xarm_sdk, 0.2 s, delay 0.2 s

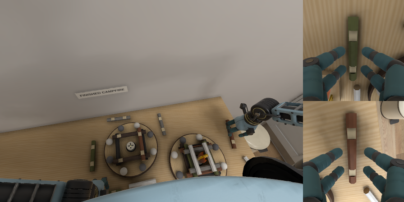R 289 -469 804, 0 0 -100, -27 -96 0, 34, tips 18 -25 131, 19 25 131, -19 25 131, -19 -25 131. L 151 178 804, 0 0 -100, 100 -4 0, 26, tips 18 21 131, 19 -21 131, -19 -21 131, -19 21 131. Base. Camera 121 -15 1463, 54 -10 -84, -19 -98 0
right.set_servo_cartesian([289.0, -469.1, 804.1, -180.0, -0.1, -15.7])
right.set_gripper_position(260)
right.move_thumb(18.4, -25.2, 131.0)
right.move_index(18.6, 25.1, 131.3)
right.move_middle(-18.6, 25.2, 131.3)
right.move_ring(-18.6, -24.9, 131.3)
left.set_servo_cartesian([151.0, 178.4, 804.4, -179.9, -0.1, 87.8])
left.set_gripper_position(195)
left.move_thumb(18.2, 20.8, 131.2)
left.move_index(18.6, -20.9, 131.2)
left.move_middle(-18.6, -20.5, 131.1)
left.move_ring(-18.6, 20.9, 131.0)
base.move(0.0, 0.0, 0.0)

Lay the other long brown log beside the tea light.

right.set_servo_cartesian([289.6, -468.1, 800.4, -179.9, 0.0, -15.7])
right.set_gripper_position(243)
right.move_thumb(18.4, -22.7, 131.0)
right.move_index(18.6, 22.2, 131.3)
right.move_middle(-18.6, 22.8, 131.2)
right.move_ring(-18.6, -22.0, 131.3)
left.set_servo_cartesian([150.6, 178.6, 804.4, -179.9, -0.1, 87.8])
left.set_gripper_position(192)
left.move_thumb(18.2, 20.6, 131.2)
left.move_index(18.6, -21.5, 130.8)
left.move_middle(-18.6, -20.7, 130.6)
left.move_ring(-18.6, 21.4, 131.0)
base.move(-0.2, -0.1, 0.0)
